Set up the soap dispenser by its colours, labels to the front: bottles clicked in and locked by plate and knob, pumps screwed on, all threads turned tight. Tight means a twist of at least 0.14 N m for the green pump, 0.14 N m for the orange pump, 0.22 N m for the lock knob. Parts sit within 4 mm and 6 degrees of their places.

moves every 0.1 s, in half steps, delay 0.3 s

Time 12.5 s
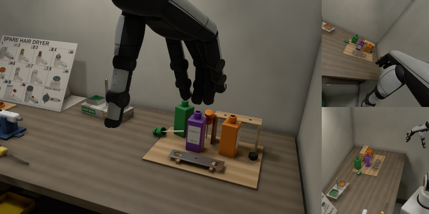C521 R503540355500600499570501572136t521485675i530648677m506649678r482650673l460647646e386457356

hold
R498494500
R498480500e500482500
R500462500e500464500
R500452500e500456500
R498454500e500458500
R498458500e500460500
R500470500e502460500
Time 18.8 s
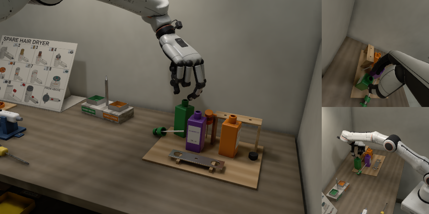C521 R526578483500600500574500433044t521534676i534599678m509599678r486557594l470555585e436495420

R502524498t500503500i500496500m500495500
R500518498t500504500i500496500m500495500
Rt500504500i500496500m500495500
Rt500504500i500496500m500495500
Rt500504500i500496500m500495500
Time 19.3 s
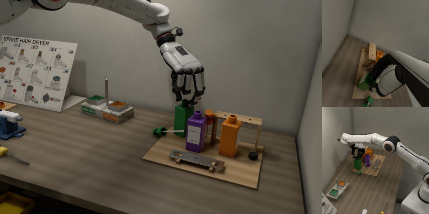C521 R527585483500600500574500432032t522538676i534593678m509591678r486557594l470555585e437498420

R498498496t500504500i500496500m500495500
Rt500504500i500495500m500495500
R498492498t499499500i500495500m500501500
R500476498i500495500m500501500
R500452498i500495500
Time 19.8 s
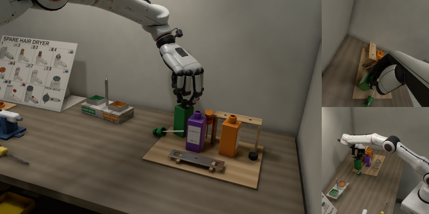C521 R527585483501600501574500432019t522544677i534586678m509584678r486557594l470555585e437498420

R500426496i500495500
R498406496i500495500
R496394496500498502500i500495500
R488392495498494504500t500503499i500499499m500498499r500500499
R469398489497484510500t501507499i499499499m500496499r500500497l501500498
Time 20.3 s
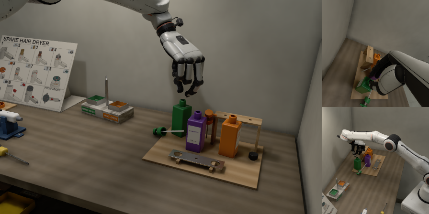C521 R527573483501600501574500432017t521543677i534578678m509585678r486557594l470555585e436495419

R446422483496472518500t500504500i500498500m500496500r500500499l501500500
R423458475492460527500t500503501m500496500r500500501
R409494472491452531500t500503501m500495500l500500501
R403518475493448533500t500504500m500495500
R401528475493446533500t500506500m500495500
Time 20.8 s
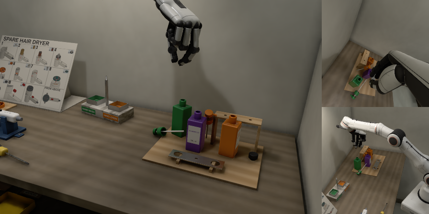C521 R517548480491600497583506445008t522548676i534574678m509581678r486557593l470555584e431482414

R401530477493442533500t500506500
R400528483495440535500t500505500m500498500
R403526489499438534500t500505500
R409522492501436532500t500503499i500499499m500498499r500500499
R415520496503434530500t500506498i499497499m500497499r500500497l500500497
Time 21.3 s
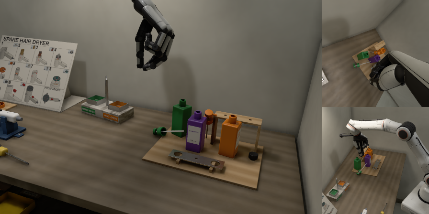C521 R489554473467592477594532493000t522555677i534573678m509574678r486557594l470555585e421465402

R420518501505434530500t501509497i499495499m500495498r500500496l501500496
R424516509509436527500t500504498i499498499m500498499r500500496l502501496
R429514515513434527500t500502499i500499499m500499499r500500496l501501496
R436514520514434525500r500500496l500500497
R442512525516436523500i500499500r500501497l500501497
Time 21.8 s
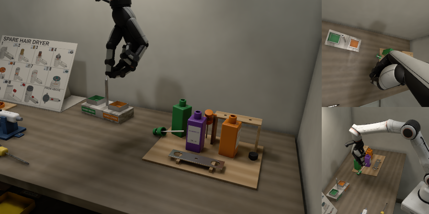C521 R465560471463581454568557546000t522559676i534572678m509572677r486557590l470556582e415459397

R447512533518434522500m500499500r499502498l500501499
R451510539522434520500
R458510548526436518500
R463508558528436518500
R468508567530438517500
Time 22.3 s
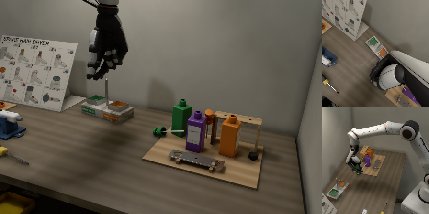C521 R449564478479581446512557581000t522558676i534573678m509572677r486558586l470557577e413460399

R475506575534440515500
R482504586535440513500
R487502596539442510500
R493502601539448508500
R499500600537452507500
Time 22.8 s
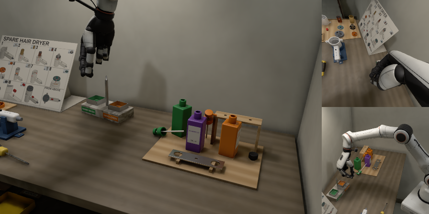C521 R440567497497592462453532582000t522558676i534573678m509572678r486558586l470557578e415466408

R502502590533458507500
R503504574529466505500
R503506550520478504500
R502506526512490503500
R503504510506496501500
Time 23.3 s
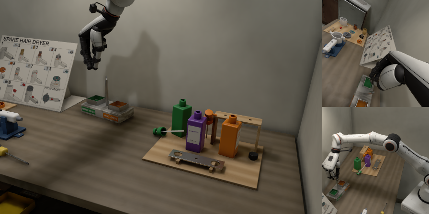C521 R439568525501600493417505556000t522558676i534573678m509572678r486558586l470557578e421486423

hold
hold
hold
hold
R500498496
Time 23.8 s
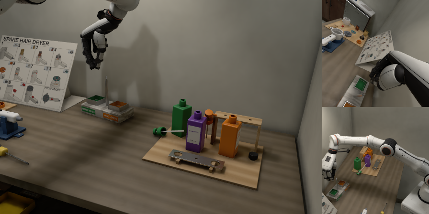C521 R439570531500600500413500549000t522558676i534573678m509572678r486558586l470557578e424495427

R499498492498504500500t500502500i499500500m499500500r500500501
R502498480492512501500t500493501i501508501m500509501r500500503l501499502
R505498461486520499500t500481501i501519501m500522501l501498505
R509500441476532496500t500475500i501525500m500524500r500500503l500499506
R511500425466546497500i499520500m500519500r500500503l500499504
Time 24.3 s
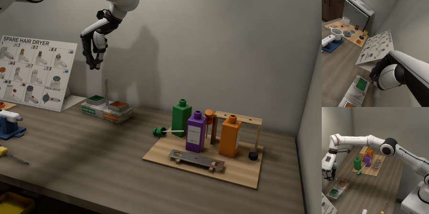C521 R439570530500600499414501552000t522558676i533573678m509573678r486558586l470557578e424495427

R514502414461554495500r500500503l500500502
R520504412461556495500r500500503l501500501
R524504415461558494500
R529504423463560493500r500499502
R536504428465562491500
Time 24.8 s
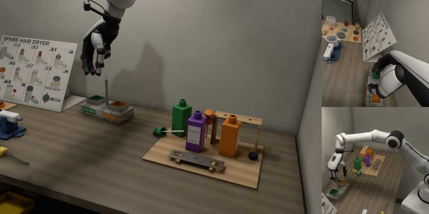C521 R442571510496596471441521578047t521532676i533601678m509601678r486558591l469555584e421480418

R542504432467562487500
R545504440469562487500
R549504445472564484500
R554504451474562482500
R556502455476562480500
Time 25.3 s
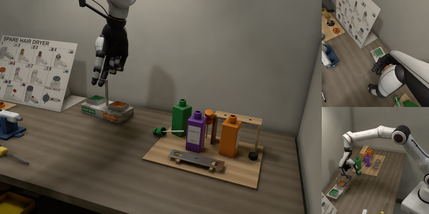C521 R451572489478583449495552586048t521532676i533601679m509601678r486557594l470556585e420471410

R561502460480564478500
R563500464484564475500
R567502468486564475500
R568502474487562473500
R572500479489564471500
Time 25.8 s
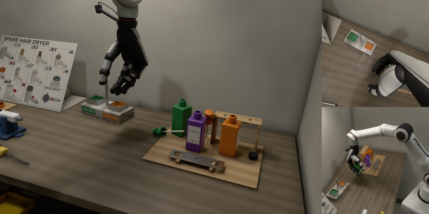C521 R465573477459578452552563557048t521532676i533601679m509601678r486557594l470556585e421468405

R575500483491564469500
R577500489493562467500
R580500499497560464500
R583500506499560464500
R588500514501560462500
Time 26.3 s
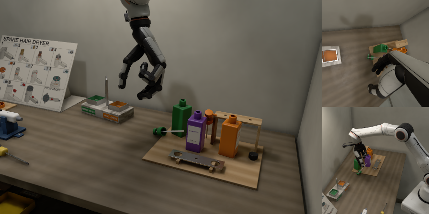C521 R485574472456585472588547506048t521532676i533601679m509601678r486557594l470556585e424469405

R590500522504558459500
R591502526506556459500
R583502527505552463500
R568504524505542467500
R544508518504526478500
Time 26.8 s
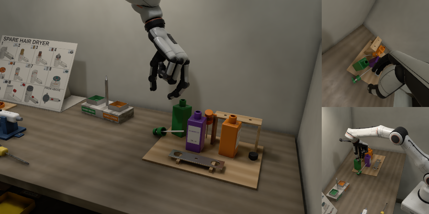C521 R510575477479598494587516454048t521532676i533601679m509601678r486557594l470556585e430478411

R523508510501514488500
R508504503501506494500
hold
hold
R500500498
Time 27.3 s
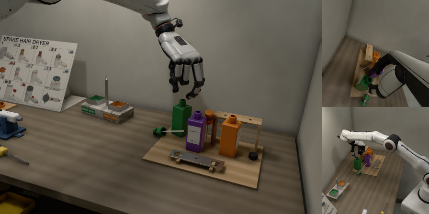C521 R525577482499600500572501431048t521532676i533601679m509601678r486557594l470556585e435495420

hold
hold
hold
hold
R500496496
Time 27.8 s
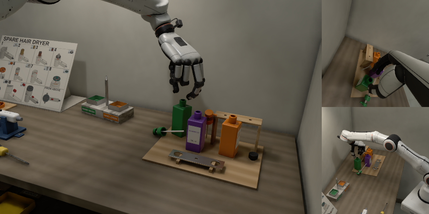C521 R525577482500600501572501431048t521532676i533601679m509601678r486557594l470556585e435495419

hold
hold
hold
R498506498498500500500t500503500i500494499m500495499
R496516500t500504500m500494499
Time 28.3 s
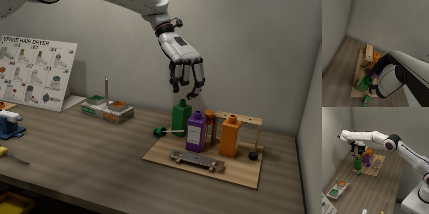C521 R525577482500600501572501431048t521532676i533601679m509601678r486557594l470556585e435494419

R496528500t500504500i500494500m500494500
R496532500t500504500i500496500m500495500
R498528498t500503500i500496500m500495500
R500518498t500503500i500495500m500495500
R500508496t500504500i500496500m500495500
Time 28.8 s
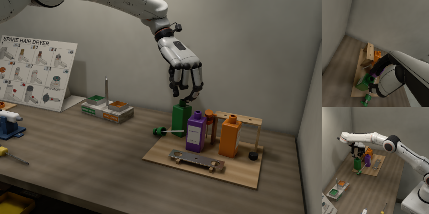C521 R524581482500600500572500431037t522536676i533594678m509595678r486557594l470556585e436496420

Ri500495500m500495500
Rt500504500i500495500m500495500
R500498498t499504500i500495500m500495500
Rt499504500i500495500m500495500
Rt500504500i500495500m500495500
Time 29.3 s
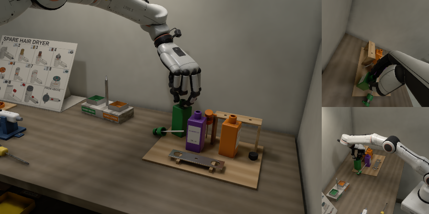C521 R524585483500600500572500431025t522541676i533587678m509587678r486557594l470556585e436498421

Rt500499500i500500499m500495500
Rt501504499i500498499m500499499
R498496498t501511497i499496498m500498497r500501496l500500497
R500482498t501513497i499495499m500497498r500500496l501500496
R500462498t501510498r500500496l501501496
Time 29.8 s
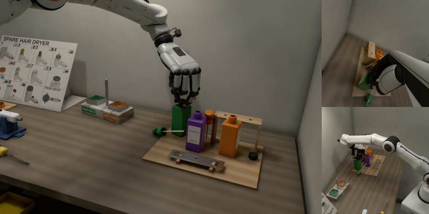C521 R524585483500600500572500431018t521543677i534583678m509580679r486557594l470556585e436498421

R500438496t501509498i499494499r500500496l501501496
R498418496t501510498i499493498m499495498r500500496
R500400498t501511497i499492498r500501496l500501497
R498394496498498500500t502513496i498492497m499494497r500501496l500501497
R487392493498494504500m500494497r500501496l500501497
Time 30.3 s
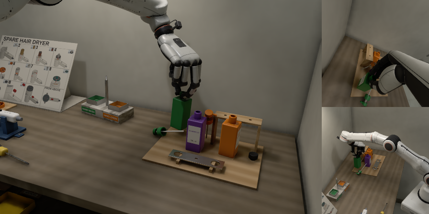C521 R524576483500600500572500431015t521546676i534583678m509581678r486557588l470557579e435495420

R473402490497486510500t502515496i498490497m500493497r499501496l500501497
R448428483496472518500l500501497
R424462477492460527500r499502498l500501498
R411494472493452531500
R407516474493448533500
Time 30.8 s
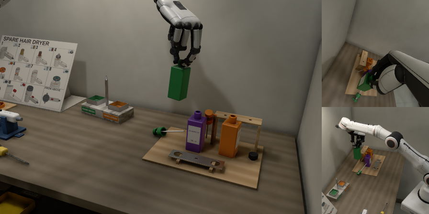C521 R520548482495600498578503437013t521546676i534582678m509580677r486559582l469558574e433488417

R405528475493446533500t503515496r500502499
R406530479493444533500
R408528482497442532500
R411526488499442532500
R415522492501440532500
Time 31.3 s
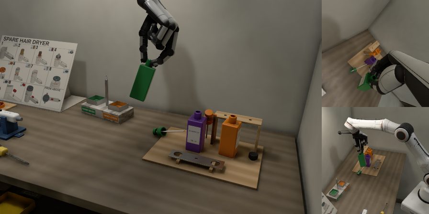C521 R494550474470594482594526479013t520546676i534582678m509580677r486561580l469559573e422468405

R419520495503438530500
R424518501505438528500
R426518505507438528500
R435516510508438525500
R439514516510438525500
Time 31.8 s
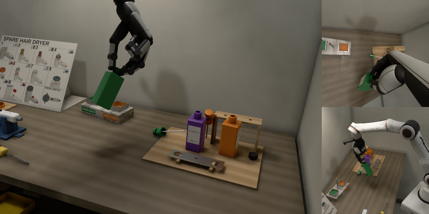C521 R469557471462583459579552532013t521546676i534582678m509580677r486561580l469559572e415460398

R442514521514438525500
R446514527518438522500
R453512532520438520500
R455512540522438520500
R462510550524440518500
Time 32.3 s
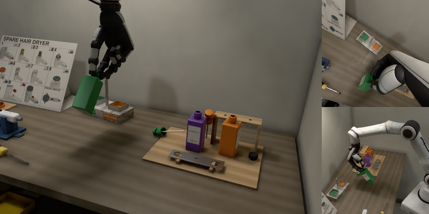C521 R452562475473579445532561572013t521546676i534582678m509580677r486561580l469559572e413459398

R467508557528440518500
R472508565530440515500t504515496i498490496m500495498
R477508572531442513500
R482506584533444513500
R488504591537446511500
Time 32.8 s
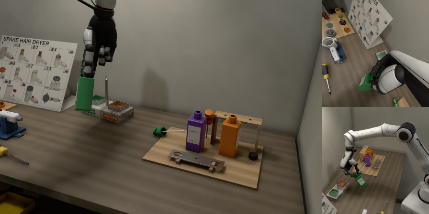C521 R442566488492587452473544585013t521546676i534582678m509580677r486561580l469559572e414463404

R495504597537450509500
R499502597537456509500
R502502588533462507500
R503500576529466505500
R501504552520476504500
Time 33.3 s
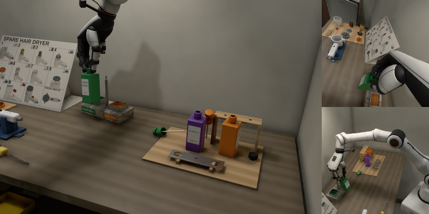C521 R439568515502598480428515568013t521546676i534582678m509580677r486561580l469559572e418477417

R503510530512488503500
R501506510506496501500
hold
R500496498
hold
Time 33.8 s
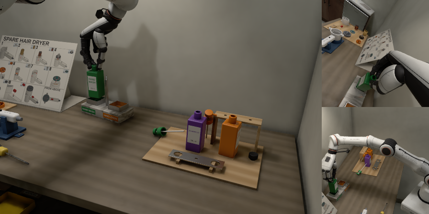C521 R439570532500600499414501551013t521546676i534582678m509580677r486561580l469559572e423495427

hold
hold
R502496500500516502500
R502496504498528504500
R500498500498522502500
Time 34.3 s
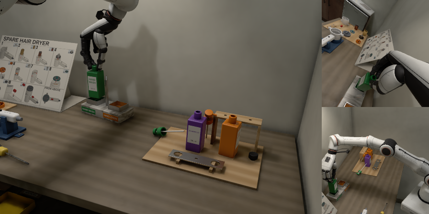C521 R439570532500600499414500551013t521546676i534582678m509580677r486561580l469559572e423496428

R500502498
R500502498
R502504498
R500512496
R500516496
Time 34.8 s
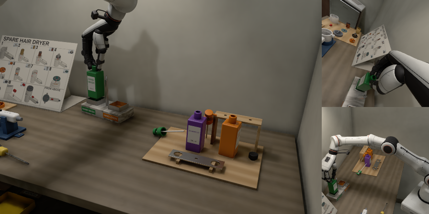C521 R439571533498600498422500563013t521546676i535582678m509580677r486561580l469559572e423491426

R500514498
R500510498
hold
hold
hold
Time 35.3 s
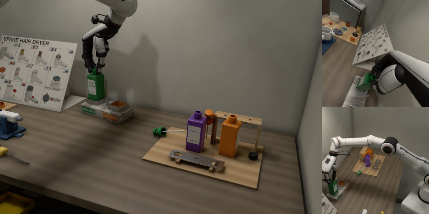C521 R439575533499600498422500562013t521546676i535582678m509580677r486561580l469559572e423492426

R500510496
R500522496t504516496i497489497m500495499
R500526496
R502526496
R502534496
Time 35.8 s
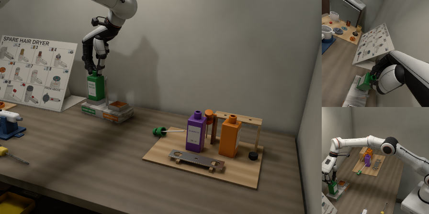C521 R439577533499600498422500562013t521546676i534582678m509580677r486561580l469559572e423492426

R502538496t501516496i498492497m499494497
hold
R502532498
R502518498
R502504496
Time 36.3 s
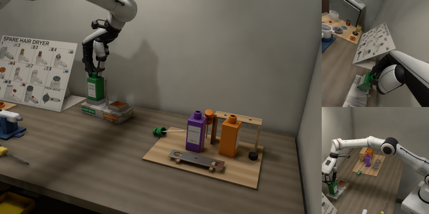C521 R439578533499600499422500563013t522546676i534582678m509579677r486561580l469559572e423493427

R502492496
R502484496
R500484498
hold
R500486498
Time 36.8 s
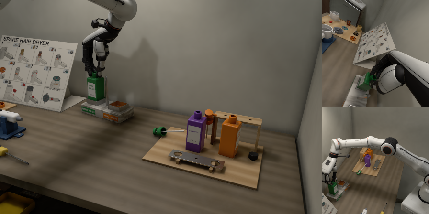C521 R439578533499600498422500562013t521546677i534582678m508580678r486561580l469559572e423493426

hold
hold
R500490498t501508498i499495498m500497498
R500492498t500500499i500499500m500500501
Rt500499500i500501500m500501500
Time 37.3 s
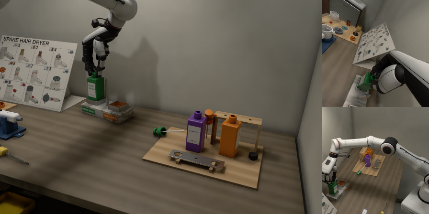C521 R439577533499600498422500562013t521546677i534583679m508580678r486561580l469559572e423493426

R500492496t500499500i500502500m500502500
R499492494t500499500i500502500m500503500
R500488496t500498500i500503500m500503500
R500480496t500493500i500509500m500511500r500497504l501498503
R500472496t500489500i499513499m500515500r500498504l501496505
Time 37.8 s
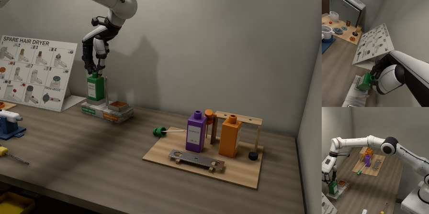C521 R439576533499600499422500562018t521544677i534585679m508581678r486561580l469559572e423492426

R500464496t500489500i499513499m500516500r500497509l500499506
R503460492t500494500l500499504
R517466470500506500500i500503500r500500505
R535474445500514500500r500500503l501500502
R551486421500520500500r500500503l501500502
